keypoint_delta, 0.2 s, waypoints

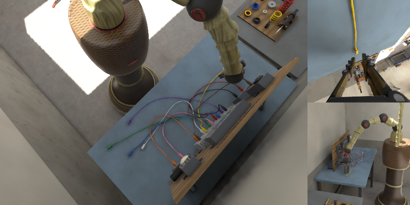R 463 989 532, 41 66 63, -59 -34 73, 24. Base. Camera 1046, -4 96 27, 100 4 0

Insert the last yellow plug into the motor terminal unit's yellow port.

R500510501500501500499501500 B500500500
